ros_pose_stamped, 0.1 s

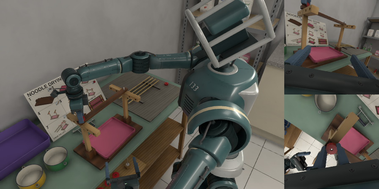R 578 51 276, -1 0 -100, 36 -93 0, 27. L 387 146 123, 38 -92 12, -92 -39 -3, 110. Base. Camera 194 700 932, 13 -79 -60, -99 -16 -1
right_pose: {position: {x: 0.5781, y: 0.0508, z: 0.2759}, orientation: {x: -0.983, y: -0.186, z: 0.003, w: 0.001}}
right_gripper: {position: 0.0268}
left_pose: {position: {x: 0.3874, y: 0.1459, z: 0.1231}, orientation: {x: 0.545, y: -0.377, z: 0.630, w: 0.405}}
left_gripper: {position: 0.1100}
base: {forward: 0.0000, left: 0.0000, turn_left: 0.000}

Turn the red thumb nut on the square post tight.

right_pose: {position: {x: 0.5781, y: 0.0506, z: 0.2760}, orientation: {x: -0.997, y: 0.079, z: 0.003, w: 0.002}}
right_gripper: {position: 0.0000}
left_pose: {position: {x: 0.3874, y: 0.1460, z: 0.1230}, orientation: {x: 0.545, y: -0.377, z: 0.630, w: 0.405}}
base: {forward: -0.0001, left: 0.0000, turn_left: 0.000}
